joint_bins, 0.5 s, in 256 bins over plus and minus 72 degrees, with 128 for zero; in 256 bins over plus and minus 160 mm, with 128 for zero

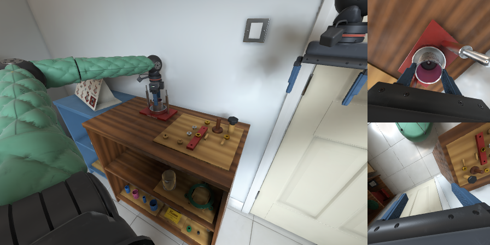R joints 114 24 -86 104 -65 97 -97, 639 62 1110, 0 0 -100, 0 100 0, 110. L joints -8 100 6 98 100 -86 -43, 627 738 885, 0 0 -100, 79 62 0, 61. Torso joints 480. Camera 126 66 1260, 62 57 -54, 68 -74 0

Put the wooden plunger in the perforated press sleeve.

128 128 128 128 128 128 128 255 128 129 129 128 129 127 128 168 128
